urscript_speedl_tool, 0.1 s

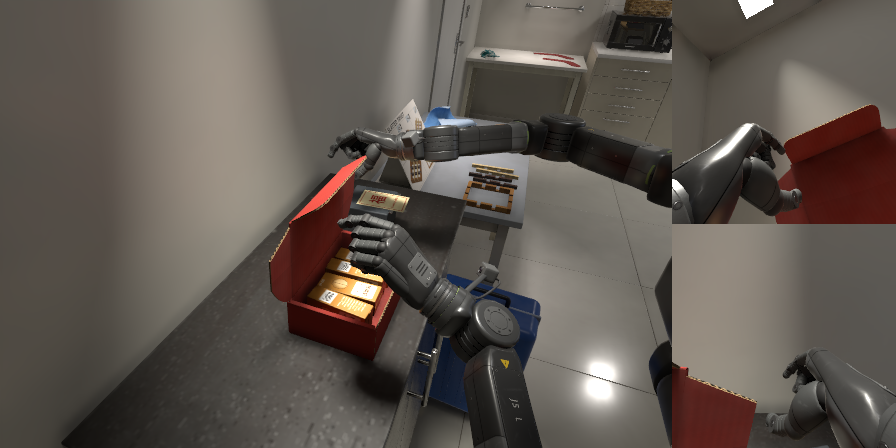R 20 407 881, -69 72 1, -56 -54 63, 36, tips 15 12 124, 15 82 125, 6 44 74, -10 40 66, -21 39 60. L 31 374 531, -78 24 57, 28 96 -2, 36, tips 15 -11 124, 15 -82 125, 6 -43 74, -10 -40 66, -21 -39 59. Base. Camera 587, 1 54 84, 100 -2 0

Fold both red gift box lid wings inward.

speedl(in_tool([0.000, 0.000, 0.000, 0.00, 0.00, 0.00]), a=5) # right
rq_move(159) # right
set_thumb([0.000, 0.000, 0.000]) # right
set_index([0.000, 0.000, 0.000]) # right
set_middle([0.000, 0.000, 0.000]) # right
set_ring([0.000, 0.000, 0.000]) # right
set_little([0.000, 0.000, 0.000]) # right
speedl(in_tool([-0.222, -0.026, 0.058, -0.43, -0.08, -0.35]), a=5) # left
rq_move(157) # left
set_thumb([0.000, 0.000, 0.000]) # left
set_index([0.000, 0.000, 0.000]) # left
set_middle([0.000, 0.000, 0.000]) # left
set_ring([0.000, 0.000, 0.000]) # left
set_little([0.000, 0.000, 0.000]) # left
set_base([0.000, 0.000, 0.00])
